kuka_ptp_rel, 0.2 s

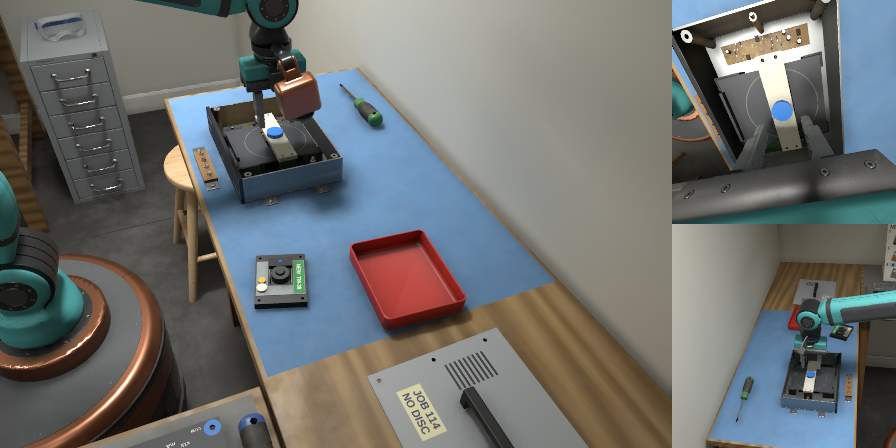R joints 15 -5 110 0 75 85, 582 -138 90, 0 -1 -100, 99 -16 0, 48. Camera 195 -957 633, 40 62 -67, 85 -52 3

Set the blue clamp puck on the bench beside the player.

PTP_REL {A1 -0.44, A2 -0.02, A3 0.41, A4 0.00, A5 -0.40, A6 0.44}
